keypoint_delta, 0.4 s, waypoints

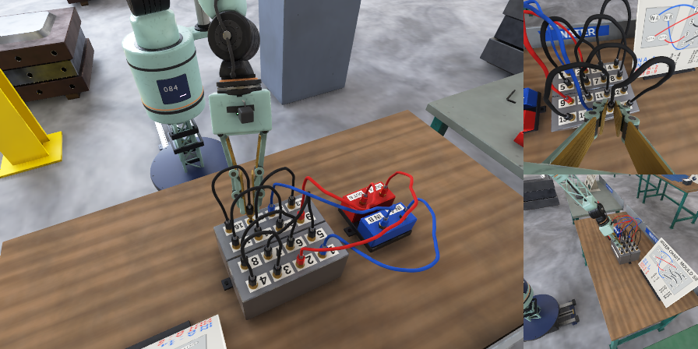R -44 547 423, 4 87 -49, -100 1 -7, 16. Base. Camera 721, -2 73 68, 100 3 0

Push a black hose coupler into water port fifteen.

R499511501485499498517499500 B500500500
